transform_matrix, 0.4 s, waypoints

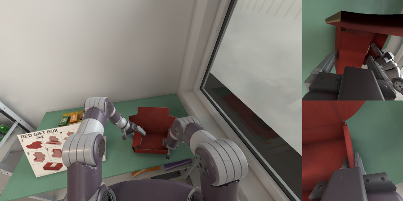R 458 -128 23, 48 -5 -87, -4 -100 4, 15. L 468 97 100, -2 -56 -83, -4 -83 56, 94. Base. Camera 23 1 876, 72 0 -69, 1 -100 0
right matrix: 0.875 -0.038 0.482 0.458 -0.015 -0.999 -0.051 -0.128 0.483 0.037 -0.875 0.023; gripper: 0.015
left matrix: 0.999 -0.036 -0.020 0.468 -0.041 -0.827 -0.561 0.097 0.003 0.561 -0.828 0.100; gripper: 0.094
base: 0.000 0.000 0.000

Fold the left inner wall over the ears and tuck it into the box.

right matrix: 0.871 -0.038 0.490 0.458 -0.010 -0.998 -0.060 -0.128 0.491 0.047 -0.870 0.017; gripper: 0.014
left matrix: 0.999 -0.035 -0.021 0.469 -0.041 -0.785 -0.618 0.092 0.006 0.618 -0.786 0.103
